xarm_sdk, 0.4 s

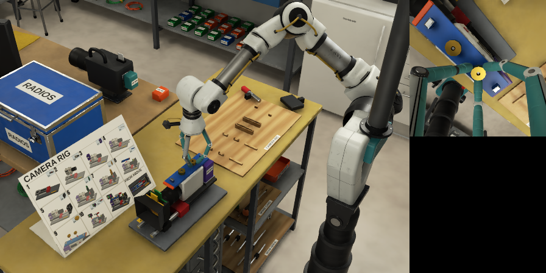R 491 171 183, 1 -1 -100, 24 -97 1, 20, tips 0 -16 199, 14 8 199, -15 9 199. Base. Camera -245 1138 1300, 45 -63 -64, -81 -58 1
arm.set_servo_cartesian([490.6, 171.5, 183.2, 179.2, -0.7, 13.8])
arm.set_gripper_position(98)
arm.move_thumb(0.0, -16.0, 199.3)
arm.move_index(14.5, 7.6, 198.9)
arm.move_middle(-14.5, 9.3, 198.9)
base.move(0.0, 0.0, 0.0)

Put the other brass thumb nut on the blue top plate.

arm.set_servo_cartesian([491.1, 170.1, 182.1, 179.5, 0.3, 52.8])
arm.set_gripper_position(125)
arm.move_thumb(0.0, -19.3, 199.5)
arm.move_index(16.8, 9.0, 199.2)
arm.move_middle(-17.5, 10.7, 199.0)
base.move(-0.1, 0.0, 0.0)
